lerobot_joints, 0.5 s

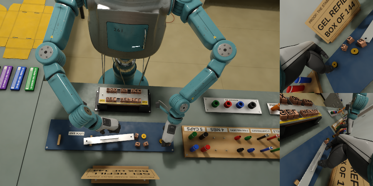R joints 80 18 -81 55 106 -62 -72, 585 -61 79, 13 -1 -99, -12 99 -2, 31, tips 15 16 125, 15 79 126, 6 44 74. L joints 91 37 -109 85 52 -42 61, 608 196 54, 0 0 -100, -99 17 0, 20, tips 15 -23 125, 15 -71 126, 7 -44 74. Torso joints 308. Base. Camera 860 -15 1017, -46 9 -89, 0 100 10
{"right_j1.pos": 80.2, "right_j2.pos": 17.6, "right_j3.pos": -81.0, "right_j4.pos": 54.8, "right_j5.pos": 105.6, "right_j6.pos": -62.3, "right_j7.pos": -71.9, "right_grip.pos": 32, "right_thumb_x.pos": 15.3, "right_thumb_y.pos": 15.8, "right_thumb_z.pos": 124.6, "right_index_x.pos": 15.3, "right_index_y.pos": 78.7, "right_index_z.pos": 125.8, "right_middle_x.pos": 6.5, "right_middle_y.pos": 44.0, "right_middle_z.pos": 74.1, "left_j1.pos": 91.1, "left_j2.pos": 37.4, "left_j3.pos": -109.4, "left_j4.pos": 85.1, "left_j5.pos": 51.6, "left_j6.pos": -42.0, "left_j7.pos": 60.9, "left_grip.pos": 21, "left_thumb_x.pos": 14.9, "left_thumb_y.pos": -22.6, "left_thumb_z.pos": 124.7, "left_index_x.pos": 15.5, "left_index_y.pos": -71.3, "left_index_z.pos": 125.6, "left_middle_x.pos": 6.6, "left_middle_y.pos": -43.9, "left_middle_z.pos": 73.7, "t1.pos": 307.9, "forward.pos": 0.0, "left.pos": 0.0, "turn_left.pos": 0.0}

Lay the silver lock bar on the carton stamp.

{"right_j1.pos": 78.7, "right_j2.pos": 13.4, "right_j3.pos": -80.6, "right_j4.pos": 46.6, "right_j5.pos": 104.3, "right_j6.pos": -61.5, "right_j7.pos": -78.1, "right_grip.pos": 74, "right_thumb_x.pos": 15.2, "right_thumb_y.pos": -11.3, "right_thumb_z.pos": 123.3, "right_index_x.pos": 15.1, "right_index_y.pos": 105.8, "right_index_z.pos": 124.0, "right_middle_x.pos": 6.5, "right_middle_y.pos": 44.0, "right_middle_z.pos": 74.1, "left_j1.pos": 91.1, "left_j2.pos": 37.4, "left_j3.pos": -109.4, "left_j4.pos": 85.1, "left_j5.pos": 51.6, "left_j6.pos": -42.0, "left_j7.pos": 60.9, "left_grip.pos": 21, "left_thumb_x.pos": 15.0, "left_thumb_y.pos": -22.5, "left_thumb_z.pos": 124.7, "left_index_x.pos": 15.4, "left_index_y.pos": -71.2, "left_index_z.pos": 125.6, "left_middle_x.pos": 6.6, "left_middle_y.pos": -43.9, "left_middle_z.pos": 73.8, "t1.pos": 307.9, "forward.pos": 0.0, "left.pos": 0.0, "turn_left.pos": 0.0}
